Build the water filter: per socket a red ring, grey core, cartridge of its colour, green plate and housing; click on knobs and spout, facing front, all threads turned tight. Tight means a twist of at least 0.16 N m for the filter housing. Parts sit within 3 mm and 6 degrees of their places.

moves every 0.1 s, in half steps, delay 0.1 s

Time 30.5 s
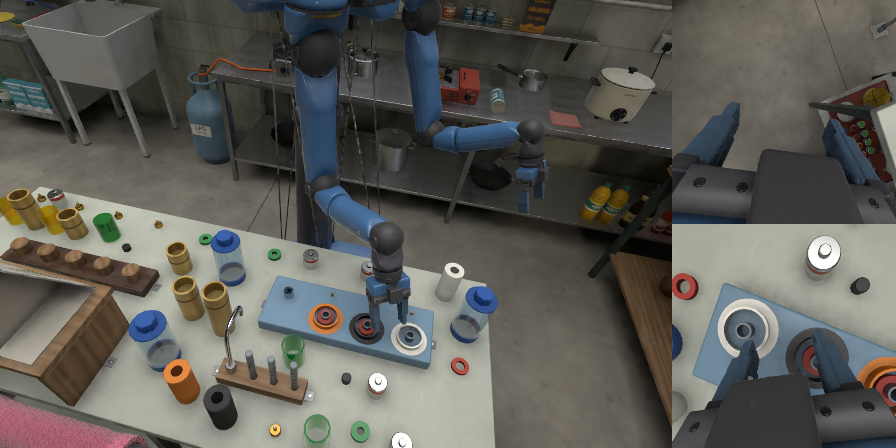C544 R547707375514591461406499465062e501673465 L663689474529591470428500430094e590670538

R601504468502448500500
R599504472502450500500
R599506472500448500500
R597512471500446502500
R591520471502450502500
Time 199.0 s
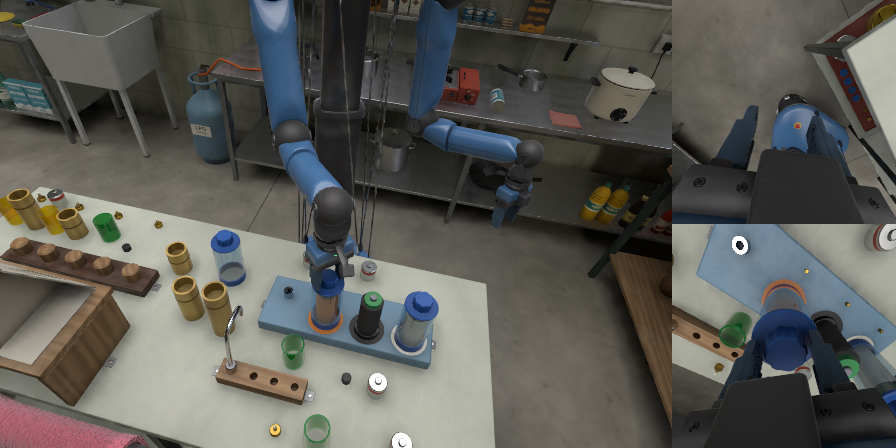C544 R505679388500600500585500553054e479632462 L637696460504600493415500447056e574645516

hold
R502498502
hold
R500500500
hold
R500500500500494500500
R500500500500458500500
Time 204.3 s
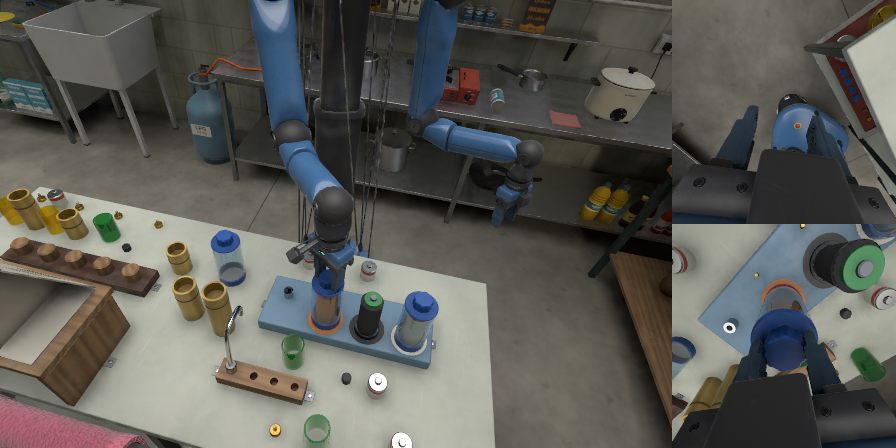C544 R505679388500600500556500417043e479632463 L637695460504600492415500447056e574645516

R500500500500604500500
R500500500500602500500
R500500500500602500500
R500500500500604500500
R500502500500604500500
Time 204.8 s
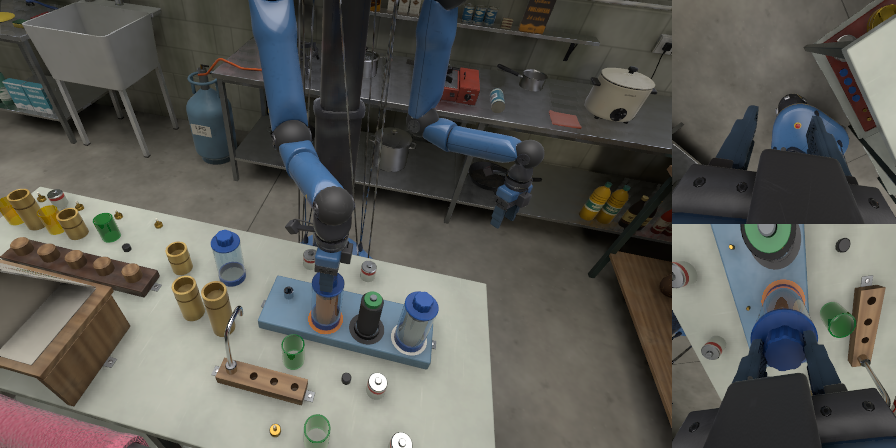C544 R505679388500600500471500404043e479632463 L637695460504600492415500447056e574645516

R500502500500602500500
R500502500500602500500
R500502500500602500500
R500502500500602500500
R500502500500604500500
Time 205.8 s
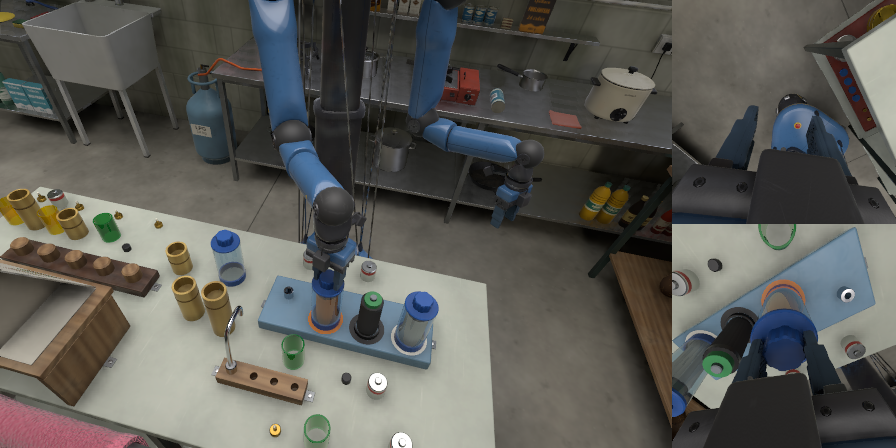C544 R505679388500600500421500562043e479632462 L637695460504600492415500447056e574645516

R500502500500604500500
R500502500500604500500
R500502500500602500500
R500502500500602500500
R500502500500602500500
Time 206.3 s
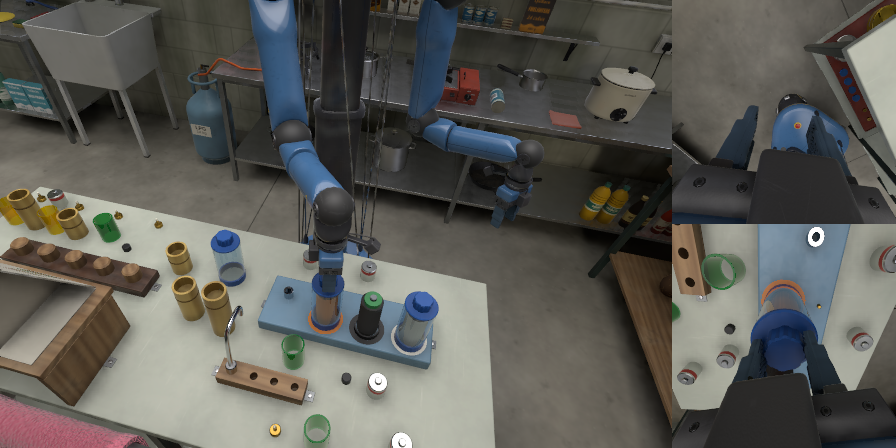C544 R505679388500600500507500600043e479632462 L637695460504600492415500447056e574645516

R500502500500602500500
R500502500500602500500
R500502500500596500511
R500502500500560500500
R500500500500522500500
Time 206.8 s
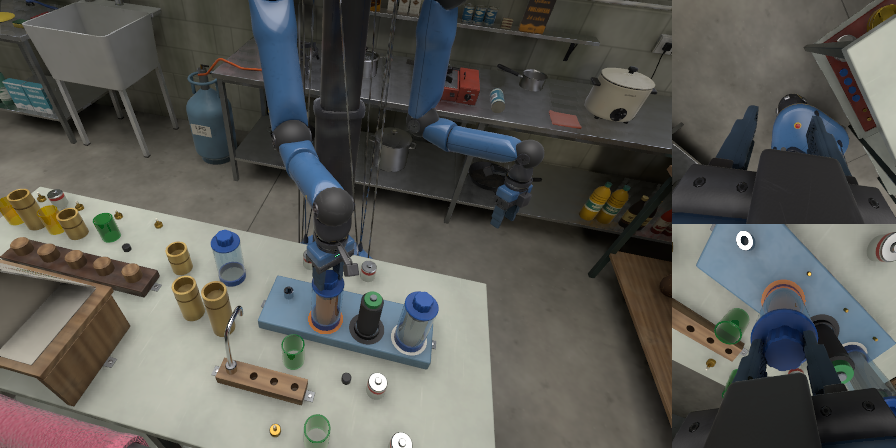C544 R505679388500600500583500556043e479632462 L637695460504600492415500447056e574645516

hold
hold
R500500500
hold
hold
R500500500500456500500
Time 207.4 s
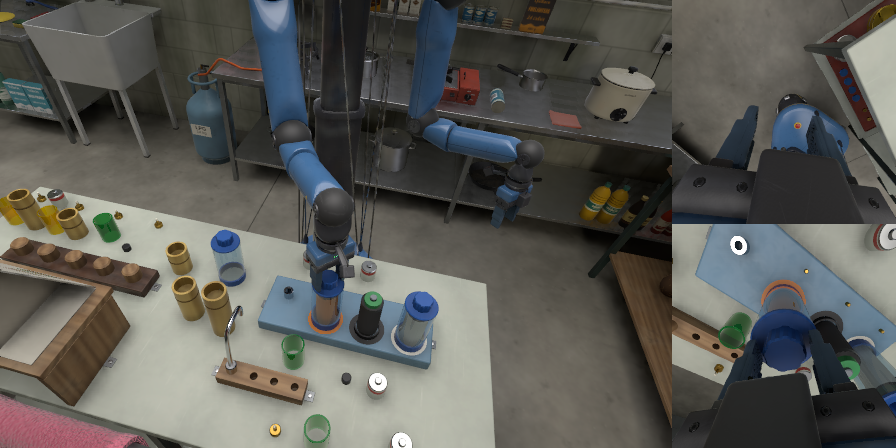C544 R505680388500600500585500553054e479632463 L637695460504600493415500447056e574645516

R500500500500414500500
R500498500500398500500
R500498500500398500500
R500500500500398500500
R500500500500398500500
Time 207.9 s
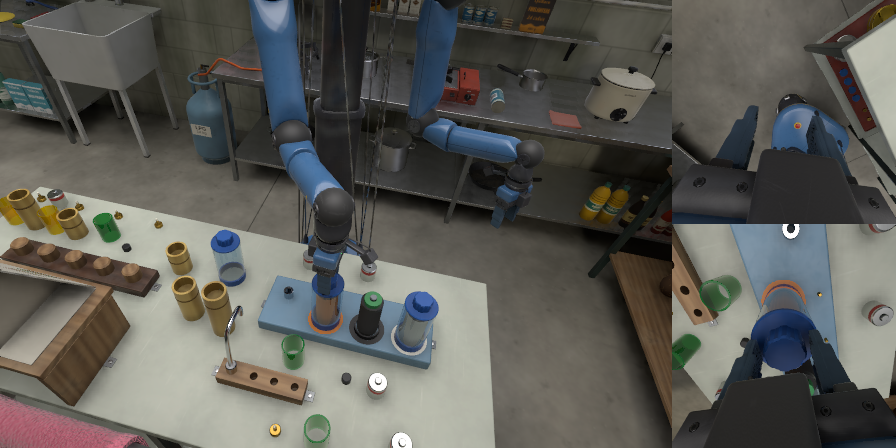C544 R505680388500600500521500598054e479632462 L637695460504600493415500447056e574645516

R500500500500396500500
R500500500500396500500
R500500502500398500500
R500498502500398500500
R500498500500396500500
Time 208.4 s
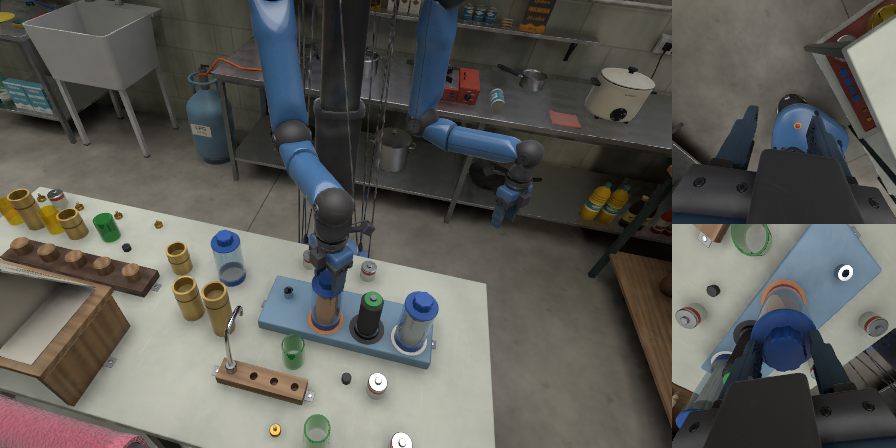C544 R505680388500600500424500565054e479633463 L637695460504600493415500447056e574645516

R500500500500396500500
R500500500500398500500
R500500500500398500500
R500500500500398500500
R500500500500398500500
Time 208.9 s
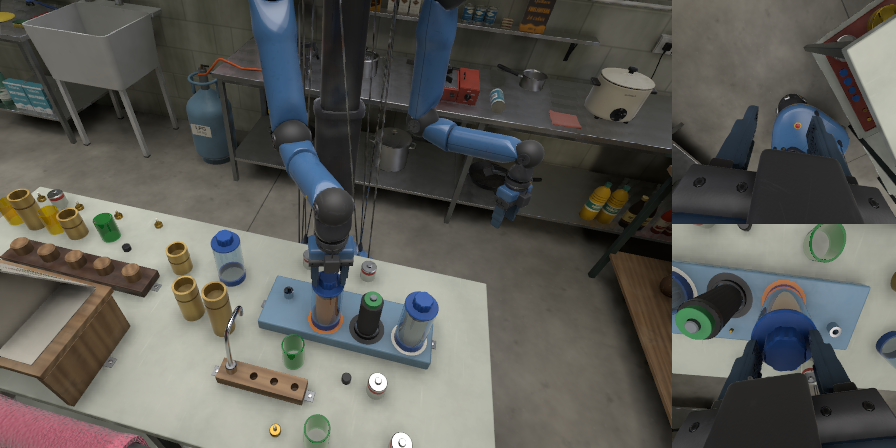C544 R505680388500600500401500483054e479633463 L637695460504600493415500447056e574645516

R500498500500398500500
R500498500500396500500
R498500500500396500500
R498500500500398502500
R500500500500398502500
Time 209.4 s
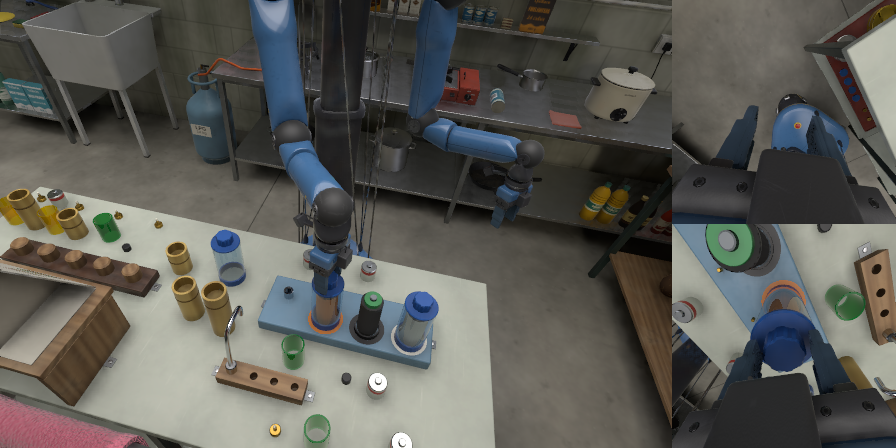C544 R505680388500600500458500409054e479632463 L637695460504600493415500447056e574645516

R502498502500398500500
R500500502500398500500
R500500500500398500500
R500500500500396500500
R500498500500396500500
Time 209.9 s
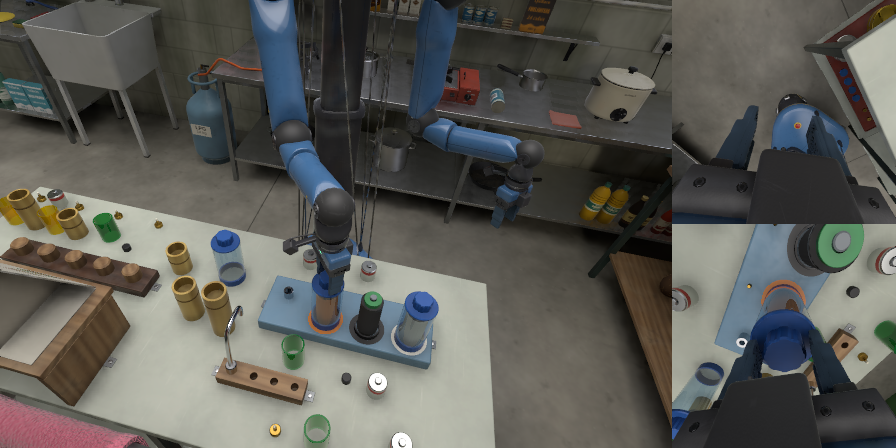C544 R505680388500600500551500414054e479632463 L637695460504600492415500447056e574645516

R498500500500398500500
R500500500500398500500
R500500500500398500500
R500498500500404500500
R500498500500440500500
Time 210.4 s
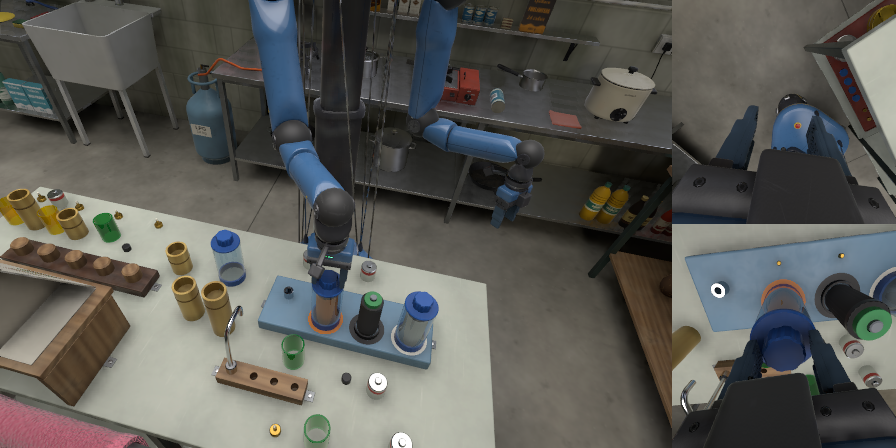C544 R505680388500600500600500502054e479632462 L637695460504600493415500447056e574645516

hold
R500500502500498500500
R500500502500500500460
R500500500500500500460
R500500500500500500460
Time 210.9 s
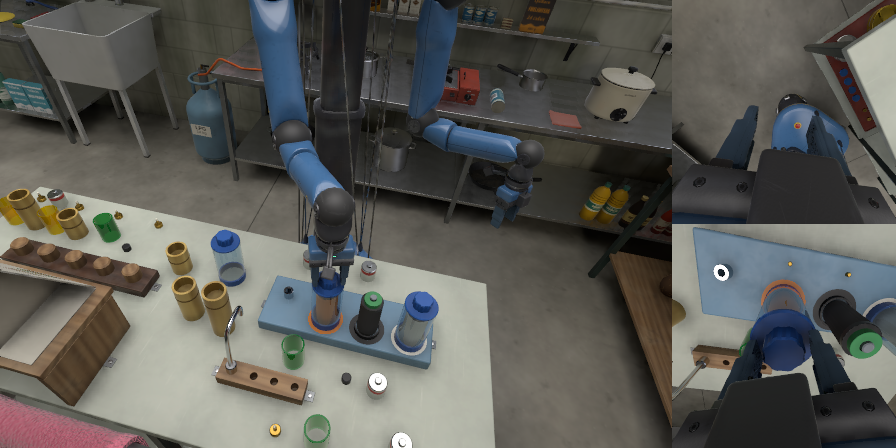C544 R505680388500600500599500511054e479632463 L637695460504600493415500447056e574645516

hold
R498500500500500500460
R500500500500500498490
R500500500500508498490
R500500500500544498490
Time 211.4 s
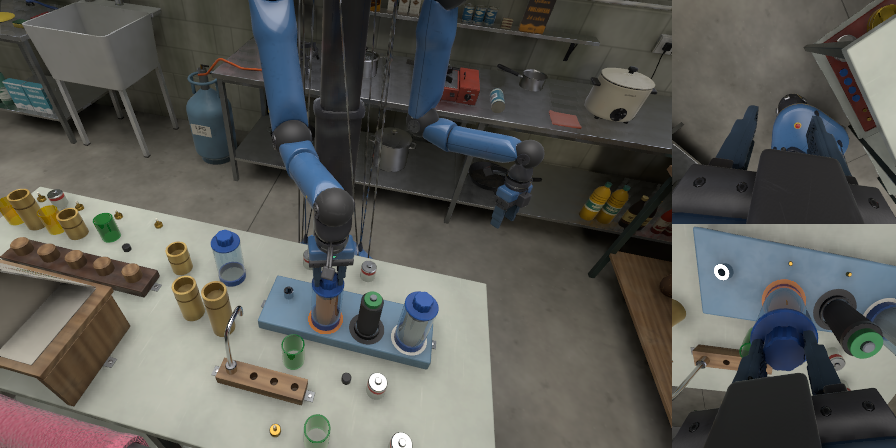C544 R505680388500600500599500511043e479632463 L637695460504600492415500447056e574645516

R500500500500582498500
R500500500500598498500
R500500500500602500500
R500500500500602500500
R500500500500602500500
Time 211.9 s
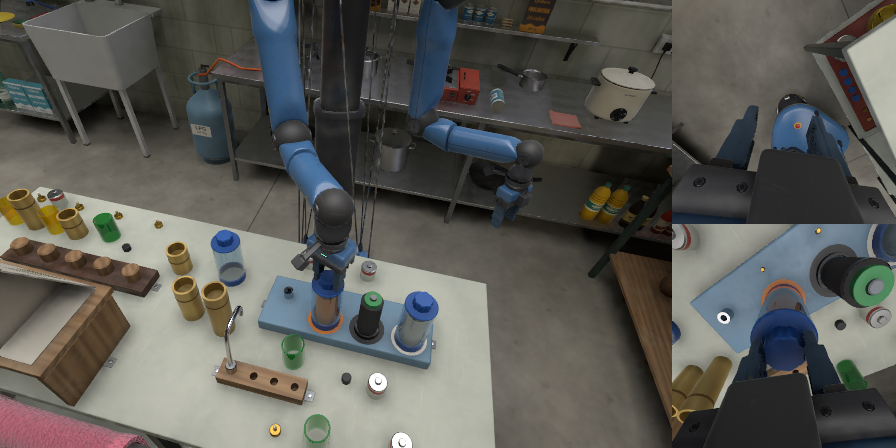C544 R505680388500600500577500436043e479632462 L637695460504600492415500447056e574645516

R500500500498604500500
R500500500498604500500
R500500500498602500500
R500500500498602500500
R500500500498602500500
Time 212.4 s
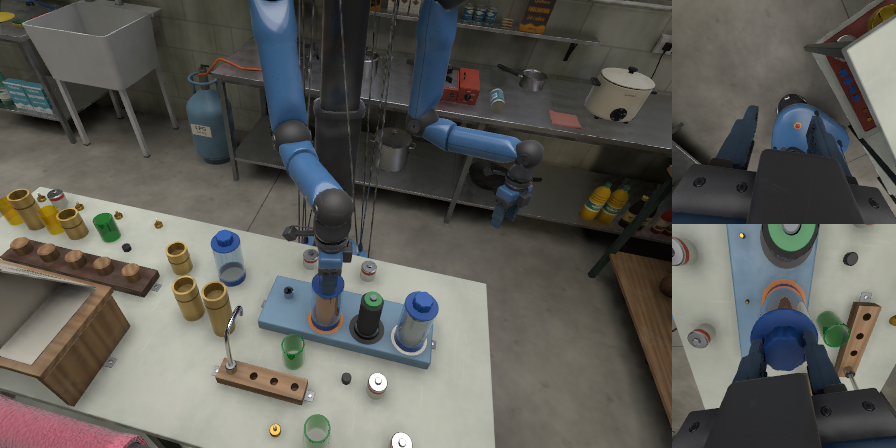C544 R505680388500600500481500402043e479632462 L637695460504600493415500447056e574645516

R500500500498602500500
R500500500500602500500
R500500500500604500500
R500500500500604500500
R500500500500602500500
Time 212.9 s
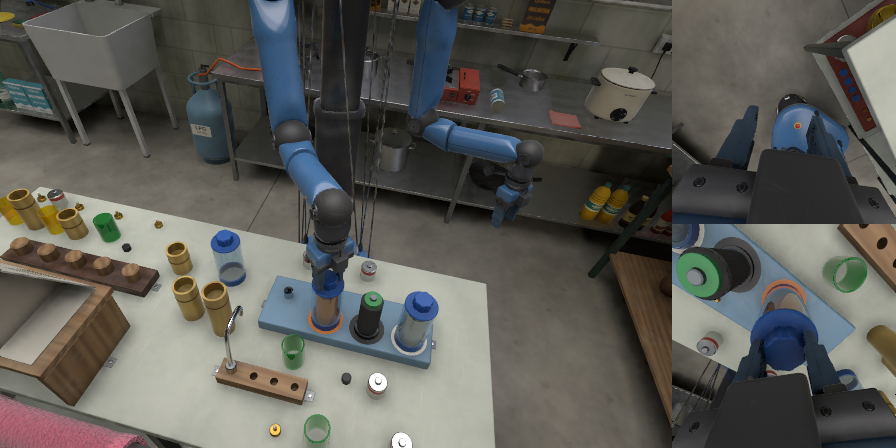C544 R505680388500600500412500452043e479632463 L637695460504600492415500447056e574645516

R500500500500602502500
R500500500500604502500
R500500500500604500500
R500500500500602500500
R500500500500602500500
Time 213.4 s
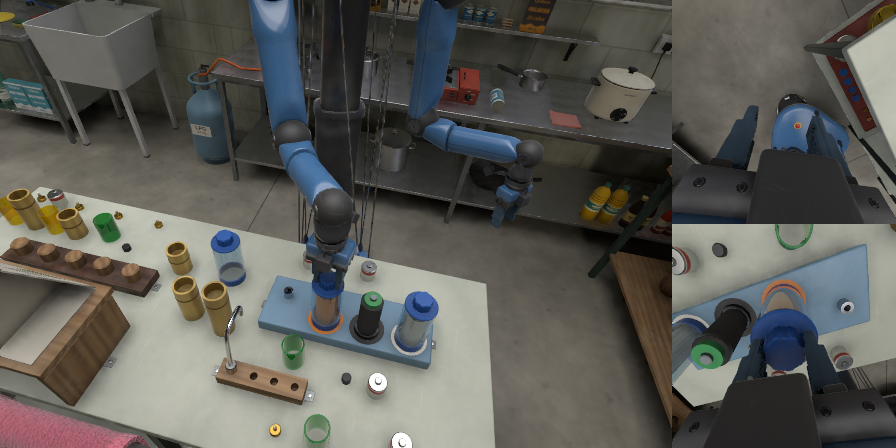C544 R505680388500600500411500546043e479633463 L637695460504600492415500447056e574645516

R500500500500602500500
R500500500500602500500
R500500500500602500500
R500500500500604500500
R500500500500604500500
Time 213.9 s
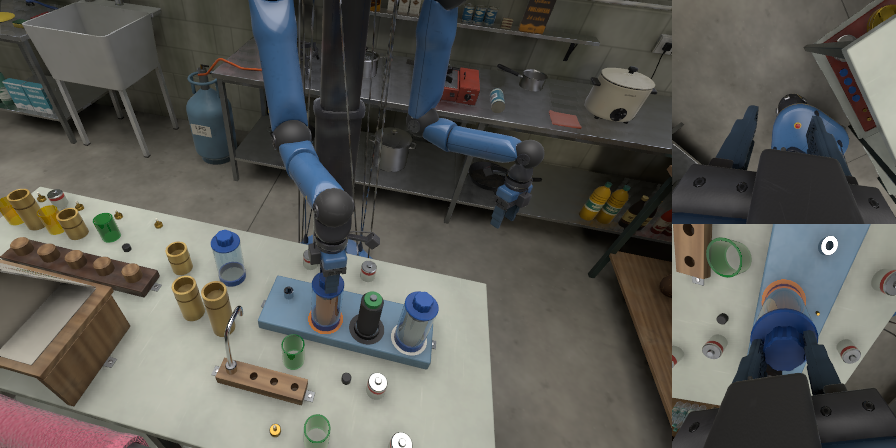C544 R505680388500600499487501599043e479633463 L637695460504600492415500447056e574645516

R500500500500602500500
R500500500500602500500
R500500500500604500500
R500500500500598500500
R500500500500564500500
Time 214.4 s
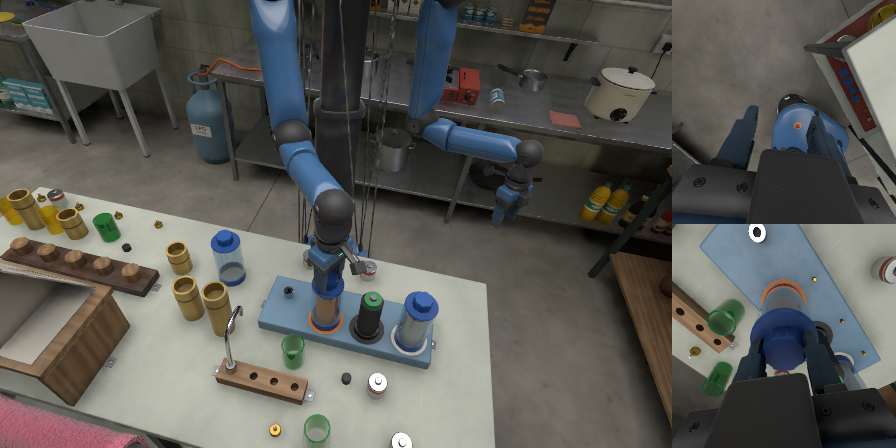C544 R506680388500600500577500563044e479632462 L637695460504600493415500447056e574645516

R498500502
hold
R498500502500506500500
R498500502500506500513
hold
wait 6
